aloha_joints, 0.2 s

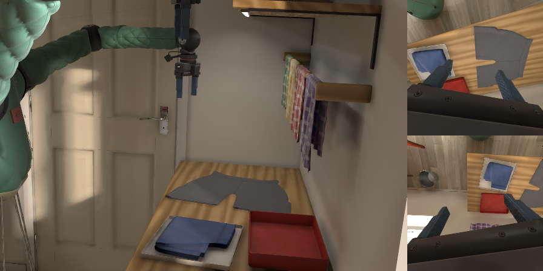R joints 144 48 -111 110 -51 98 -122, 604 -215 1491, 0 0 -100, 0 100 0, 110. L joints 119 61 -109 109 105 -92 2, 715 367 1244, 0 0 -100, 69 72 0, 87. Torso joints 750. Base. Camera 428 -1480 1529, 19 95 -23, 98 -18 5
[2.078, 1.066, -1.902, 1.902, 1.831, -1.602, 0.034, 0.79, 2.513, 0.833, -1.932, 1.915, -0.885, 1.716, -2.123, 1.00, 0.750, 0.000, 0.000, 0.000]

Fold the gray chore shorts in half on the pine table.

[2.054, 1.089, -1.929, 1.896, 1.799, -1.570, -0.147, 0.75, 2.514, 0.832, -1.932, 1.914, -0.884, 1.717, -2.124, 1.00, 0.749, 0.000, 0.000, 0.000]
